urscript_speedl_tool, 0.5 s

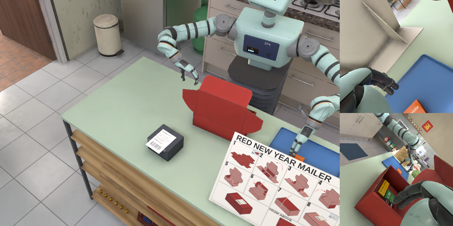R 103 950 1158, 16 98 -12, 78 -20 -59, 60, tips 12 3 104, 18 75 105, 4 76 105. L 541 1032 814, -1 100 1, 63 0 78, 65, tips 13 -1 104, 17 -78 105, 3 -79 105. Base. Camera 1102, 0 71 70, 100 -1 0

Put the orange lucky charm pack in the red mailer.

speedl(in_tool([0.000, 0.001, 0.000, 0.00, 0.00, 0.00]), a=5) # right
rq_move(66) # right
set_thumb([0.000, 0.000, 0.000]) # right
set_index([0.000, 0.000, 0.000]) # right
set_middle([0.000, 0.000, 0.000]) # right
speedl(in_tool([-0.031, -0.006, 0.012, 0.00, 0.00, 0.01]), a=5) # left
rq_move(49) # left
set_thumb([0.000, 0.000, 0.000]) # left
set_index([0.000, 0.000, 0.000]) # left
set_middle([0.000, 0.000, 0.000]) # left
set_base([0.000, 0.000, 0.000])
